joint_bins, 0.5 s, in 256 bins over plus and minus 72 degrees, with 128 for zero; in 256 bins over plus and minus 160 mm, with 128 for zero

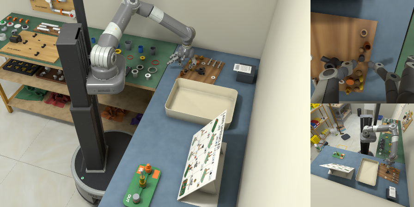R joints -74 69 -61 96 57 70 169, 556 339 62, 4 10 -99, -92 39 0, 29, tips 0 -27 176, 30 123 159, 0 25 178, -30 125 157. Torso joints 829. Base. Camera 337 -1371 1413, 0 70 -71, 100 -1 0

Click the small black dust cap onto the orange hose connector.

130 132 131 126 133 125 128 49 128 128 128 128 128 128 128 128 128 128 128 128 128 128 128 128
